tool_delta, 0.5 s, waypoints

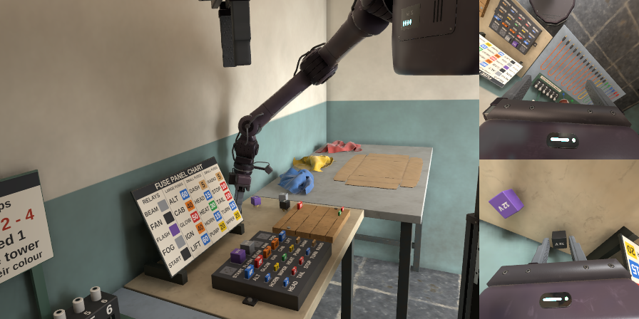R -33 460 1219, -21 98 -2, 12 0 -99, 39. L -5 -17 536, 0 100 0, 16 0 -99, 110. Base. Camera 498, -1 24 97, 100 5 0

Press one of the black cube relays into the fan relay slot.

R500500500500500500461 L501501499500500500500 B500500500
